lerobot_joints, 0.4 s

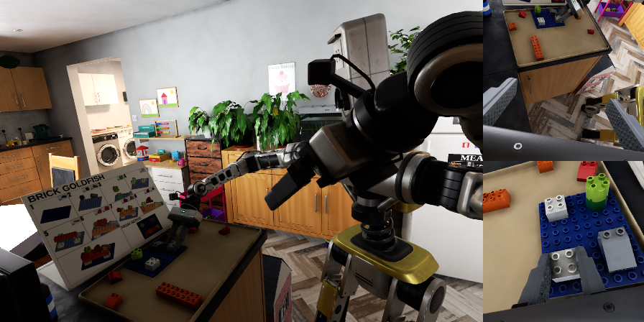R joints 31 75 -41 94 -78 35 -33, 527 -376 946, 66 41 -63, 53 -85 0, 30. L joints 102 48 -60 79 -51 96 -38, 456 172 1283, 1 -74 -67, -100 -5 3, 110. Torso joints 436. Base. Camera 703 418 1413, -49 -84 -25, -85 52 -7
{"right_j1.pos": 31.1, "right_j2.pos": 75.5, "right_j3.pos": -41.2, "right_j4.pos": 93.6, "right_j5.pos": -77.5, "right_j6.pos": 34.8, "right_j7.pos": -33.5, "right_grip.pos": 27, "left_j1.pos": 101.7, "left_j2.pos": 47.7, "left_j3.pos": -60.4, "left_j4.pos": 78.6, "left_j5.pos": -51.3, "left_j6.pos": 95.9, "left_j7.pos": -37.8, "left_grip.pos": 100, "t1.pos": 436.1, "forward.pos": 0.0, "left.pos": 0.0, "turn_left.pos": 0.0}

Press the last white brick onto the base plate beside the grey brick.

{"right_j1.pos": 31.2, "right_j2.pos": 74.5, "right_j3.pos": -41.9, "right_j4.pos": 92.6, "right_j5.pos": -78.5, "right_j6.pos": 35.3, "right_j7.pos": -33.3, "right_grip.pos": 0, "left_j1.pos": 101.7, "left_j2.pos": 47.4, "left_j3.pos": -60.5, "left_j4.pos": 78.2, "left_j5.pos": -51.4, "left_j6.pos": 95.9, "left_j7.pos": -37.8, "left_grip.pos": 100, "t1.pos": 435.6, "forward.pos": -0.1, "left.pos": -0.1, "turn_left.pos": 0.0}
